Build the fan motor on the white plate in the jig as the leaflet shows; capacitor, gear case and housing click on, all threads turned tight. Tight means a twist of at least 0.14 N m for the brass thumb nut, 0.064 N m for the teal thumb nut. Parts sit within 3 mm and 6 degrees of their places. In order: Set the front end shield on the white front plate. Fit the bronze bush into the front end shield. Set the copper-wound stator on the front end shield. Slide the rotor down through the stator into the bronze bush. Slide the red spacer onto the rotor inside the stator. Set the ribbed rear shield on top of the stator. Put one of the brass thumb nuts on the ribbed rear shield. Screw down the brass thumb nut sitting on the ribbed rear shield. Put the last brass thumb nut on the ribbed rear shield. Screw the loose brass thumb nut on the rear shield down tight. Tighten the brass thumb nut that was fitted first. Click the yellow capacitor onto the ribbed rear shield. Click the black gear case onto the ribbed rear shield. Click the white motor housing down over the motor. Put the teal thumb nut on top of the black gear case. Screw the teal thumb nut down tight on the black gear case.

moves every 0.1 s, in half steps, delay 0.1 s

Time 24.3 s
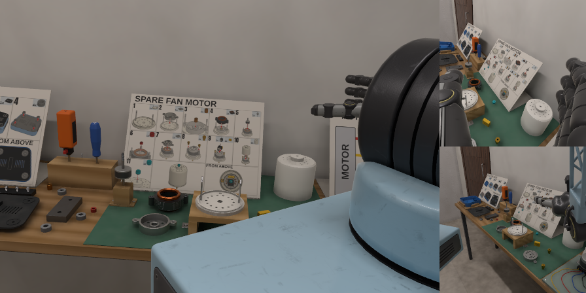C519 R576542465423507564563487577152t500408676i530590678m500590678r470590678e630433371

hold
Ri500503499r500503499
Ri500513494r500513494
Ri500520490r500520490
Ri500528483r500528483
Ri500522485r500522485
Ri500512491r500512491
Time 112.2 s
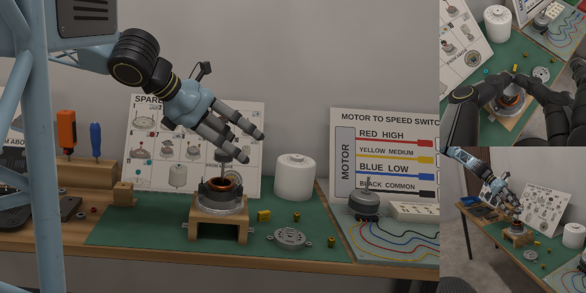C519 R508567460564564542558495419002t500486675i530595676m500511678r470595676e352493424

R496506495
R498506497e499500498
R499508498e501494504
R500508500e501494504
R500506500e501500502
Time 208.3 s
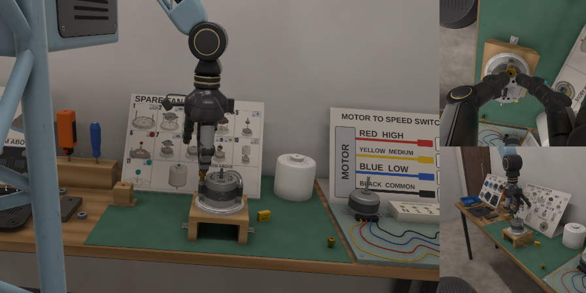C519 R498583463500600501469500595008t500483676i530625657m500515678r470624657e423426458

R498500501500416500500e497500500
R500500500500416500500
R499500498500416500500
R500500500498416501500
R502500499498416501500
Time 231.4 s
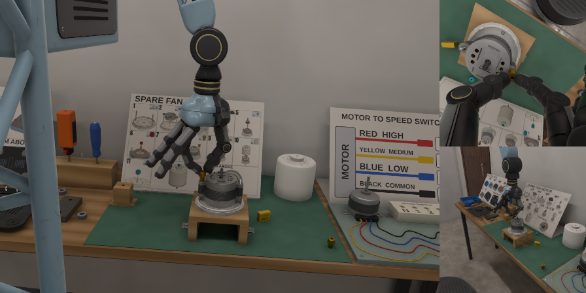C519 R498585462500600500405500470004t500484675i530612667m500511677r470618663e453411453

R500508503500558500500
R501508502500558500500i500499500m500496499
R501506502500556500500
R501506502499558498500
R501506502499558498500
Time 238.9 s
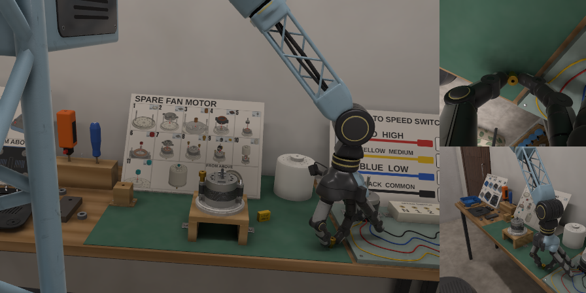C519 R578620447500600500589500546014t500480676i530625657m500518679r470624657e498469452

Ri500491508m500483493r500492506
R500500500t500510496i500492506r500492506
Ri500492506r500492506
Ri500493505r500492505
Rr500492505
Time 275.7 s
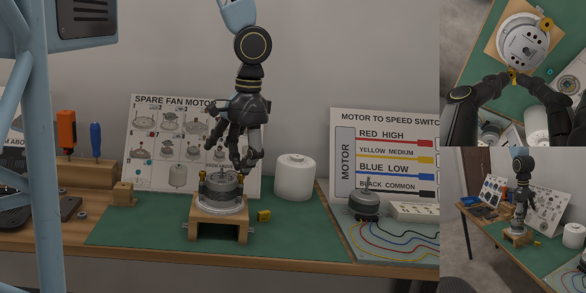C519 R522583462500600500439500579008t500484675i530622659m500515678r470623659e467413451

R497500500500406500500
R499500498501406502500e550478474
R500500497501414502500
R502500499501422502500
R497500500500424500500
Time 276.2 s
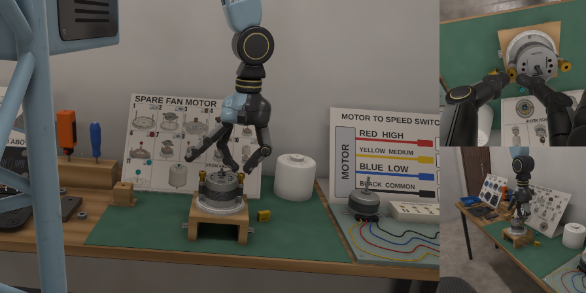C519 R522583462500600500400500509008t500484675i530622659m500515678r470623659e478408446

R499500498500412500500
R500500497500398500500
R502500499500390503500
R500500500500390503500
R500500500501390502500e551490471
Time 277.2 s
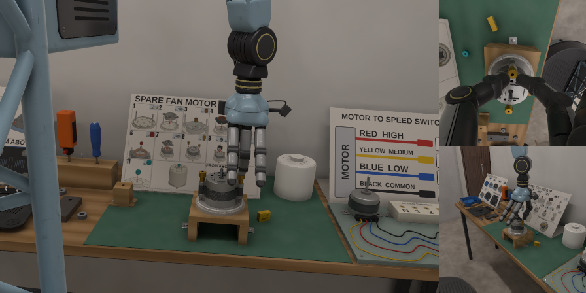C519 R522583461501600500516500401008t500484675i530622659m500515678r470623659e496404435

R502500499501420502500
R502500499500418500500
R498498501500418500500
R500498503500422500500
R503500500500450500500
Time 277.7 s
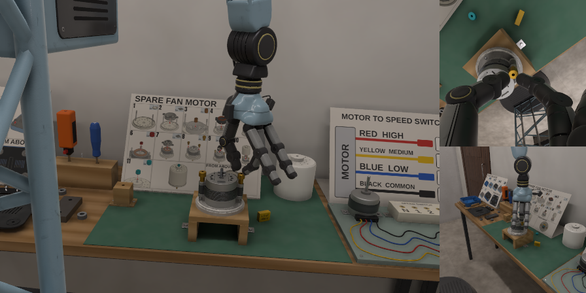C519 R522583461501600500579500438008t500484675i530622659m500515678r470623659e497404434

R502500499500480500500
hold
hold
R500502500i500503497r500502498
R499512498t500501500m500498500
R499522498500504500500t500507497i500500499m500488495r500499500
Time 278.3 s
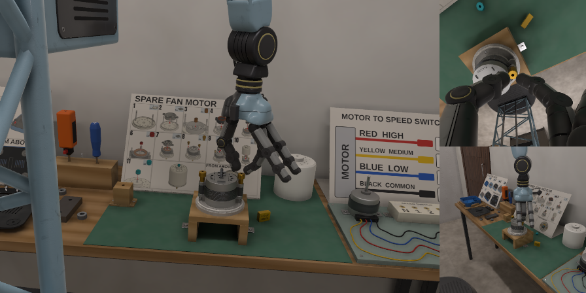C519 R523583461501600500584500446008t500484675i530622659m500515678r470623659e497405435

R499520498500522500500t500501501i500503497m500499501r500502498
R499514498500542500500t500503499i500503498m500495498r500502498
R499512498500556500500i500503498m500495499r500503498
R499508498500558500500i500501499r500501499
R499506498498558501500i500498501
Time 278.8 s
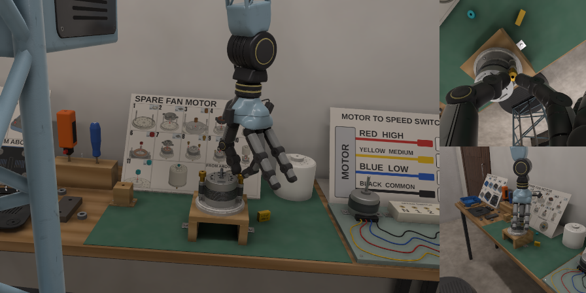C519 R522585461500600500563500422006t500484675i530623659m500514677r470621661e495407437

R499508498498558501500r500499500
R499508498500558500500r500497502
R499506498499558498500r500497503
R499506498499558498500i500505496
R499508498500558500500
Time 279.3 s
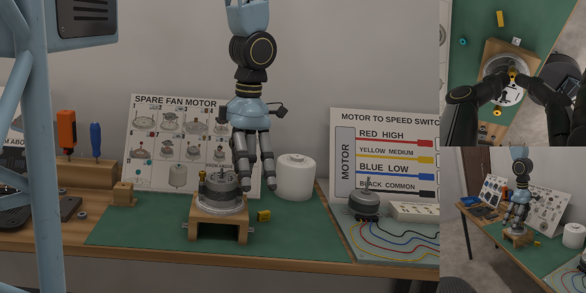C519 R522585461500600500516500401005t500484675i530615665m500513677r470619662e489407441

R499508498500558500500m500496499r500501499
R499508498498558501500
R499506498497558500500
R499508498499558498500
R499508498499558498500
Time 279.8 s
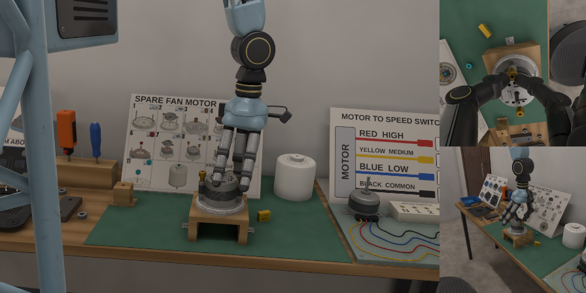C519 R522585461500600500464500407005t500484675i530618663m500512677r470617664e482409445

R500506497500560500500
R500508497500558500500
R498508497500558500500
R498506497497558500500
R499508498497558500500
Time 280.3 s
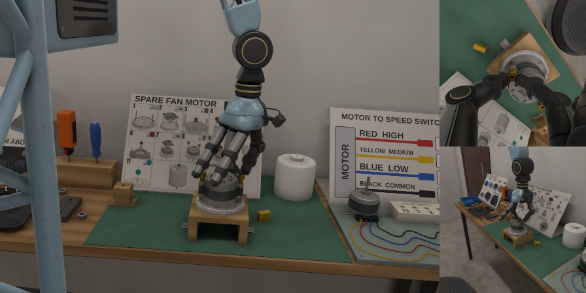C519 R522585461500600501422501438005t500484675i530618663m500512677r470617664e473412449

R499508498500558500500
R499508498500558500500i500501499
R499508498498558501500
R499506498498558501500
R499508498500558500500
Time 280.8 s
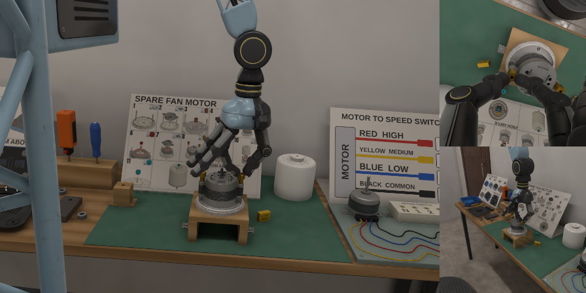C519 R522585462500600500401500486005t500484675i530617664m500512677r470617664e465416453

R499508498499558498500
R497506500499558498500
R497508500500558500500
R499508498500558500500
R499508498500558500500
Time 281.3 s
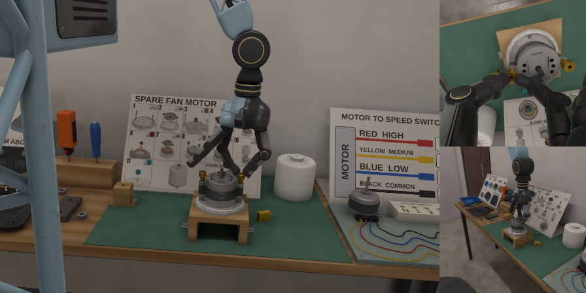C519 R522586462500600500407500538005t500484675i530616664m500513677r470617664e459420456

R497506500500558500500
R499506498500558500500
R499508498498558501500
R500508500500558500500
R498508501500558500500
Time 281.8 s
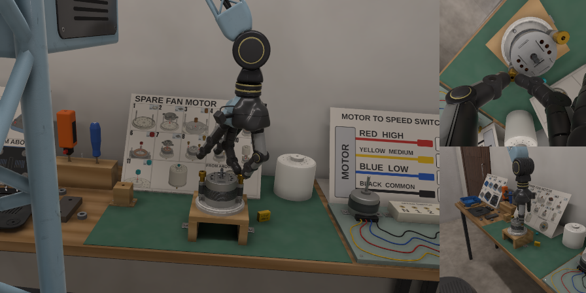C519 R522586462500600500439500579005t500484675i530616664m500513677r470617664e454423458

R499506498500558500500
R500506500500558500500
R500508500500558500500
R499508498500558500500
R500508500500558500500
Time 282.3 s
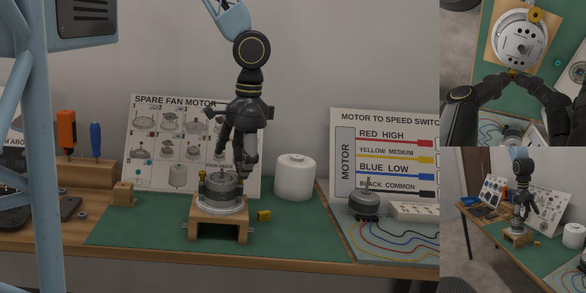C519 R522586462500600500487500599005t500484675i530616664m500513677r470617664e450426459

R500508500500558500500
R500506500500558500500
R500508500500558500500
R500508500500558500500
R500506500500558500500
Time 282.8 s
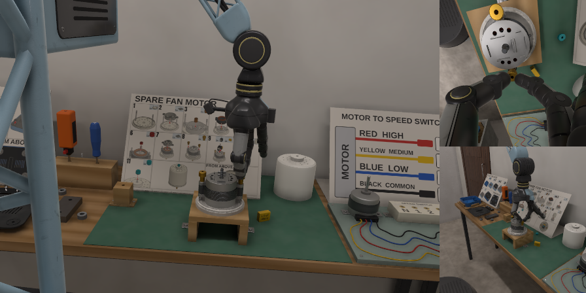C519 R522586461500600500539500592005t500484675i530616664m500513677r470617664e447429460

R500508500500558500500
R500508500500558500500
R500508500500558500500
R500508500500540500500
hold
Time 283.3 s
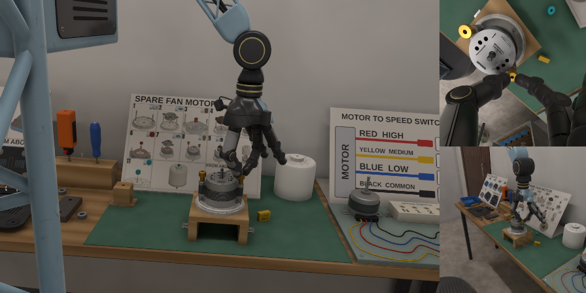C519 R522586461500600500579500561005t500484675i530616664m500513677r470617664e445431461

R500508500500504500500
hold
hold
R501494502
R501488502500494500500m500495498e506484495
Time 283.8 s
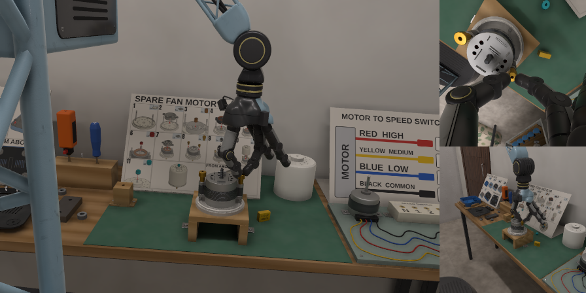C519 R522586461500600500581500558005t500484675i530616664m500513677r470617664e445430461

R500492503500464500500e535462486
R498496501501434502500t500497501i500505496m500505502r500505496e543462484
R500498500501418502500
R498500501498430501500i500505496r500505496
R498500501500464500500t500498501i500505495r500505495
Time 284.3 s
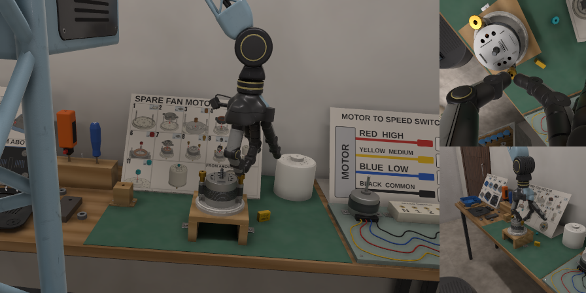C519 R522584462500600500546500589006t500484675i530620661m500514677r470620661e452424458

Ri500504496
Ri500504496r500504496
Rr500503497
R500500500500500500500r500503497
R500498500
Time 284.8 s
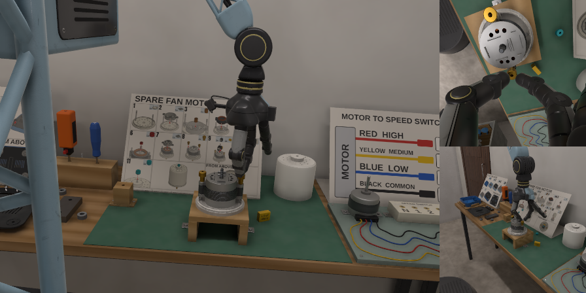C519 R522584462500600500538500593008t500483676i530621660m500515678r470620661e452423458

R498494501r500503497
R498494501500474500500i500505496r500503497e526474488
R497498500500438500500r500503497e545464480
R502498499500416500500i500503497r500503497e545468480
R500500500498412501500
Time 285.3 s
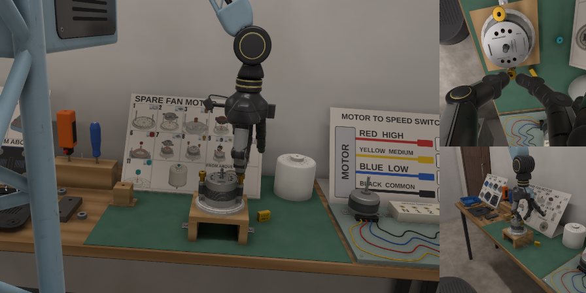C519 R522583462500600501509499600008t500483676i530625657m500515678r470617664e459417455

R496500501498412501500e535480486
R497500500500410500500
R500498500501408502500r500506495
R499500498500408503500
R497500500500406500500e547480476
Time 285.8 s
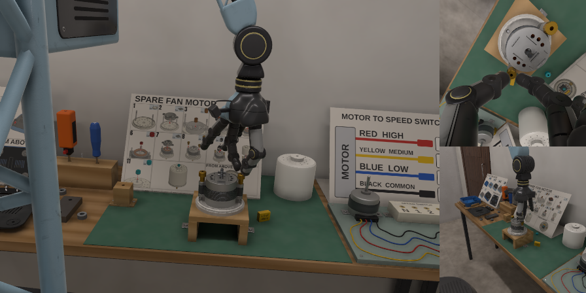C519 R522583462500600500432500574008t500483676i530625657m500515678r470617664e468412451

R499500498500406500500r500505496
R500500497501412502500r500505496
R500500500501422502500r500505496
R500500500500424500500r500504496
R500500497498412501500
